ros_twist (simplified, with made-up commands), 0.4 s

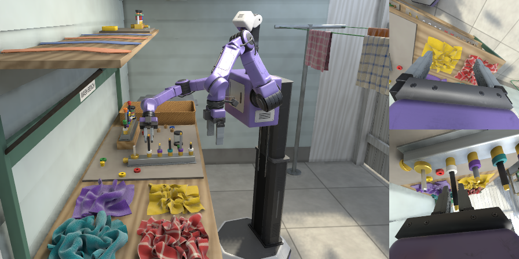R 607 -17 137, 14 70 -70, -98 20 0, 21. L 405 425 291, 0 0 -100, 0 100 0, 94. Base. Camera 823 1552 749, -27 -90 -33, -96 28 0

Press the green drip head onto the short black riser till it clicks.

right_twist: {linear: {x: -0.007, y: -0.003, z: 0.091}, angular: {x: 0.02, y: 0.00, z: 0.04}}
right_gripper: {position: 0.021}
left_twist: {linear: {x: 0.000, y: 0.000, z: 0.000}, angular: {x: 0.00, y: 0.00, z: 0.00}}
left_gripper: {position: 0.094}
cmd_vel: {linear: {x: 0.000, y: 0.000}, angular: {z: 0.000}}
